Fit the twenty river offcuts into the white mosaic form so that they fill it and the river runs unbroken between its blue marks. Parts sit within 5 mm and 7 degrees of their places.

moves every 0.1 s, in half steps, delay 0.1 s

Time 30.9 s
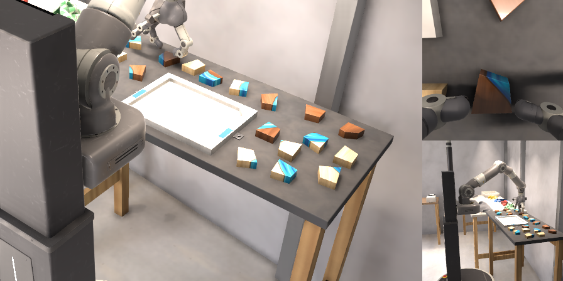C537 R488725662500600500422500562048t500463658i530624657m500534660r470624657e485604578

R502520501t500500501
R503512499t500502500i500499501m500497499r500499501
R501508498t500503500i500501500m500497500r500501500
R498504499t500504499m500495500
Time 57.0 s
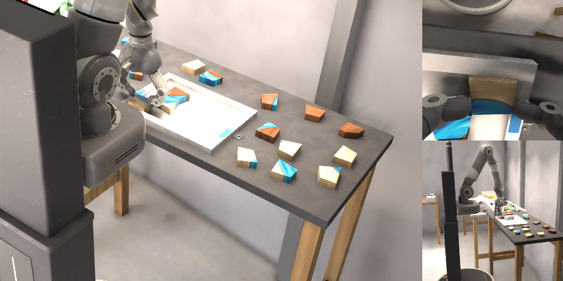C537 R475723592503600506415499552046t500464659i530596675m500533660r470596675e477569540

R526478527499558502500i500516489r500516489
R537486536499574502500t500499500i500514489r500513490
R544496540497586501500i500510492r500509493
R545500543499590502500i500506495r500506495
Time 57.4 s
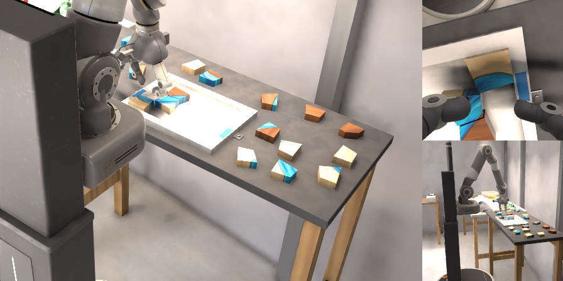C537 R482718599505600504449499586047t500464658i530619661m500534660r470620661e476569541

R543502542499588502500i500503498
R544502540499588502500i500502499
R546502541500588500500i500502499
R546502541502588501500
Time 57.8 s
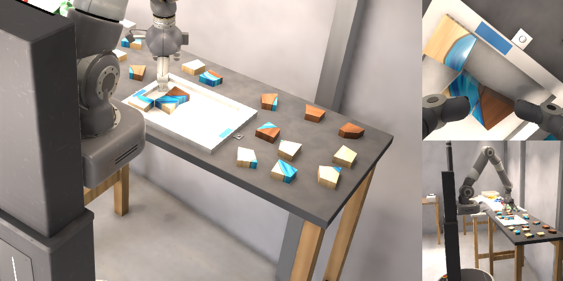C537 R490718607504600500508500600047t500464658i530624657m500534660r470624657e476572547

R544502540502590501500
R544502540502590501500
R545502543502588501500
R545502543503588499500
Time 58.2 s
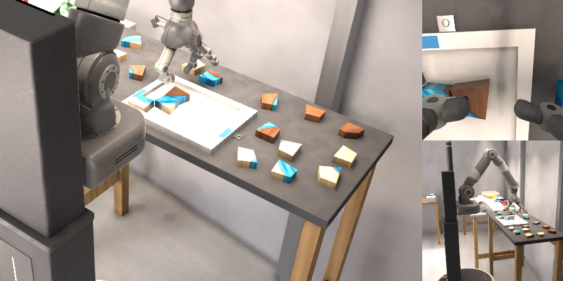C537 R500718616502600498570500571047t500464658i530625657m500534660r470624657e477577554

R546502541503588499500
R544502540503588499500e504524528
R544502540503588499500
R547504539503590499500
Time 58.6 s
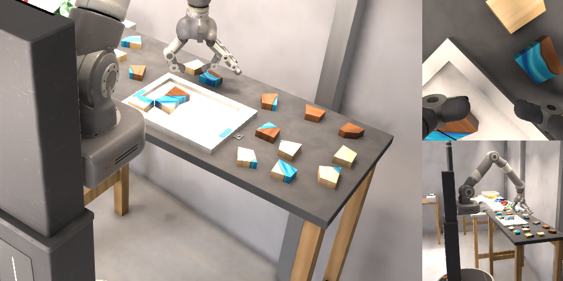C537 R511718626500600498600500502047t500464658i530625657m500534660r470624657e477584563

R544504540503588499500
R537508536503578499500
R532512528501566498500
R521512519501542498500
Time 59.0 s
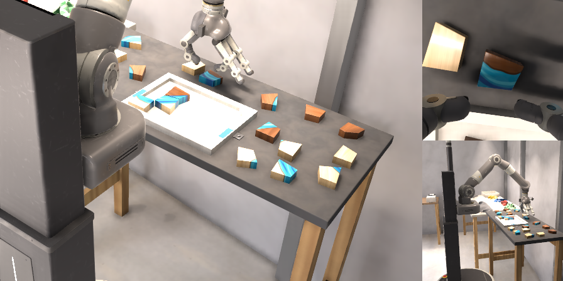C537 R520718634499600499585500447047t500464658i530625657m500534660r470624657e477590569

R510512511503520499500
R505510503501508498500
hold
hold
